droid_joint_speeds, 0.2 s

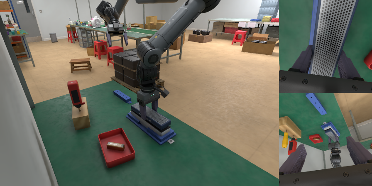R joints 23 26 -50 126 -72 -40 64, 301 52 313, 12 64 -76, -98 18 0, 94. L joints 35 64 -77 79 -50 -15 17, 343 489 71, -3 3 -100, 99 17 -3, 57. Torso joints 643. Base. Camera 675 1026 515, -41 -78 -47, -88 48 -2

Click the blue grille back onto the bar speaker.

[0.00, 0.00, 0.00, 0.00, 0.00, 0.00, 0.00, 0.00, -0.08, 0.04, 0.00, 0.01, 0.20, 0.06, -0.05, 0.49, 0.000, 0.000, 0.000, 0.00]
